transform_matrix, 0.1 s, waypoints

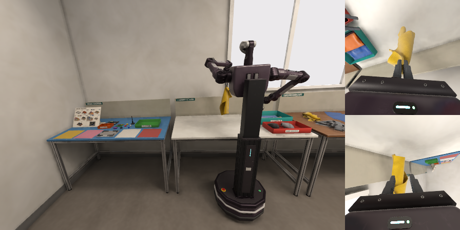R 415 -179 1068, 50 77 -40, -84 54 0, 40. L 568 29 1305, 22 -11 -97, 44 90 0, 5. Base. Camera -1311 560 1512, 95 10 -29, 9 -99 -6
right matrix: -0.220 -0.840 0.496 0.415 -0.337 0.542 0.770 -0.179 -0.915 0.002 -0.403 1.068; gripper: 0.040
left matrix: -0.872 0.439 0.218 0.568 0.426 0.899 -0.105 0.029 -0.242 0.001 -0.970 1.305; gripper: 0.005
base: 0.000 0.000 0.000

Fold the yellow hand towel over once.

right matrix: -0.219 -0.843 0.492 0.415 -0.346 0.539 0.768 -0.180 -0.912 -0.001 -0.409 1.068
left matrix: -0.870 0.442 0.217 0.568 0.429 0.897 -0.106 0.028 -0.242 0.001 -0.970 1.305; gripper: 0.000
